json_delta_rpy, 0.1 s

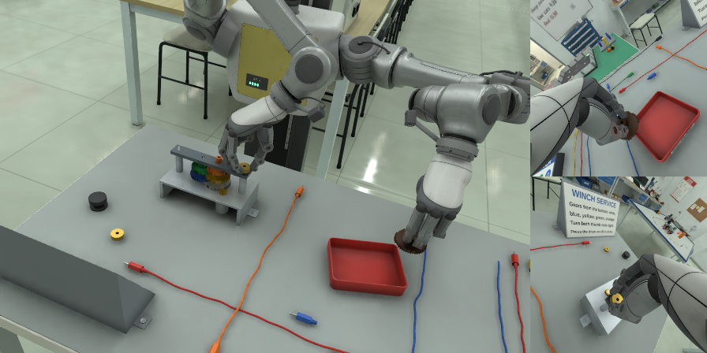R 598 67 124, 0 0 -100, 39 -92 0, 15, tips 16 34 134, 27 63 135, 7 69 136, -11 47 60. L 674 404 128, 0 0 -100, -100 10 0, 9, tips 16 -36 134, 26 -63 136, 7 -61 136, -11 -46 63. Camera 1286 244 648, -78 -15 -61, -27 96 11

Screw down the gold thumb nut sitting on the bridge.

{"right": {"position": {"x": -0.2, "y": -0.2, "z": 0.4}, "rotation": {"roll": 0.1, "pitch": -0.1, "yaw": 1.8}}, "left": {"grip": 0.00}}
